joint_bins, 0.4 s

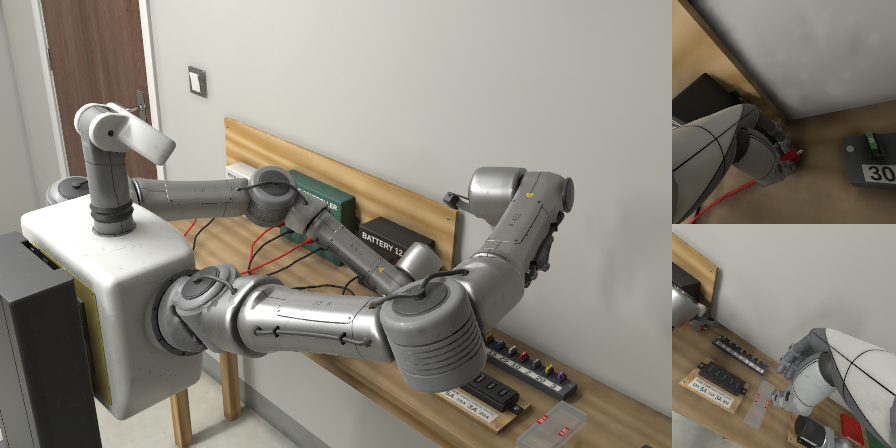R joints 116 106 -103 103 -82 62 -160, 546 -447 1198, 0 0 -100, 100 0 0, 25, tips 15 30 134, 26 71 135, 7 71 135, -11 44 71. L joints 91 2 -105 59 63 -73 120, 744 -137 882, 6 -3 -100, -86 -50 -4, 10, tips 16 -37 134, 26 -64 135, 7 -64 135, -11 -44 63. Torso joints 727. Base. Camera -428 -1021 1859, 62 64 -45, 72 -69 1

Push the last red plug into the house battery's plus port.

127 128 127 128 128 127 128 61 128 128 128 128 128 128 128 128 128 128 128 128 140 150 136 187 130 100 167 0 128 128 128 128 128 128 128 128 128 128 126 127 130 128 128 128
